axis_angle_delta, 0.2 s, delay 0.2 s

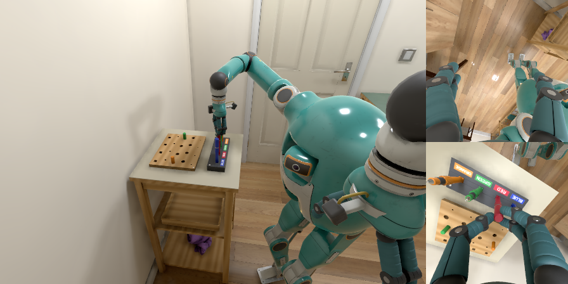R 320 -333 1005, 1 1 -100, -10 99 0, 7, tips 0 -12 146, 12 13 146, -12 11 147. L 317 371 1203, 0 0 -100, 0 -100 0, 126, tips 0 75 145, 12 -74 147, -12 -74 147. Base. Camera 562 499 1525, -21 -81 -55, -97 26 -1

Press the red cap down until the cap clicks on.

right position: 0.0 0.0 0.7; rotation: -0.03 0.98 -0.19 0.1; gripper: 0.0; thumb: 0.0 0.5 -0.2; index: 0.0 -0.3 -0.1; middle: 0.0 -0.4 -0.1
left position: 0.0 0.0 0.0
base: 0.0 0.0 0.0
